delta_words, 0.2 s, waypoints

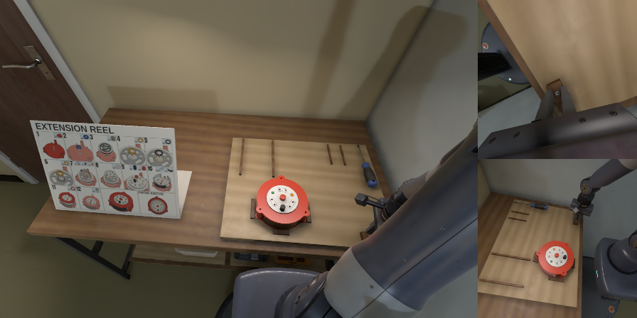R 387 665 247, 0 100 1, 24 -1 97, 17. Base. Camera 1511, 0 78 62, 100 0 0

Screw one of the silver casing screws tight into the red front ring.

R down 1 close 17 B500500500
